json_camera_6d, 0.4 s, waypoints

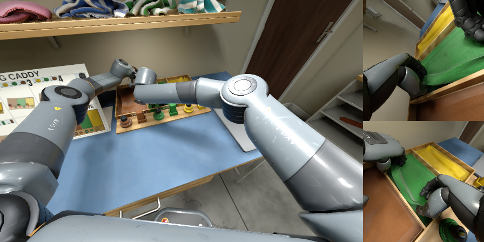R -158 -112 682, -42 52 75, 68 -37 64, 29, tips 17 24 124, 26 69 125, 6 70 125, -15 70 120. L -205 -228 794, 0 37 93, -85 49 -20, 28, tips 17 -25 123, 26 -70 124, 6 -69 124, -15 -69 121. Base. Head 5 49. Camera 1297, 0 -66 -75
{"right": {"position": [-0.158, -0.112, 0.682], "rotation": [-0.603, -0.773, 0.197, 0.678, -0.367, 0.637], "gripper": 0.029, "thumb": [0.017, 0.024, 0.124], "index": [0.026, 0.069, 0.125], "middle": [0.006, 0.070, 0.125], "ring": [-0.015, 0.070, 0.120]}, "left": {"position": [-0.205, -0.228, 0.794], "rotation": [0.528, 0.789, -0.314, -0.849, 0.490, -0.198], "gripper": 0.028, "thumb": [0.017, -0.025, 0.123], "index": [0.026, -0.070, 0.124], "middle": [0.006, -0.069, 0.124], "ring": [-0.015, -0.069, 0.121]}, "base": [0.000, 0.000, 0.000], "head": [0.082, 0.849]}

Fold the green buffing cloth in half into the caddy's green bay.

{"right": {"position": [-0.159, -0.117, 0.677], "rotation": [-0.603, -0.773, 0.196, 0.677, -0.367, 0.638], "gripper": 0.029, "thumb": [0.017, 0.025, 0.123], "index": [0.025, 0.070, 0.124], "middle": [0.006, 0.069, 0.124], "ring": [-0.015, 0.075, 0.122]}, "left": {"position": [-0.207, -0.234, 0.788], "rotation": [0.532, 0.788, -0.311, -0.847, 0.498, -0.188], "gripper": 0.029, "thumb": [0.016, -0.023, 0.124], "index": [0.026, -0.069, 0.124], "middle": [0.006, -0.069, 0.124], "ring": [-0.015, -0.069, 0.121]}, "base": [0.000, 0.000, -0.001], "head": [0.081, 0.849]}
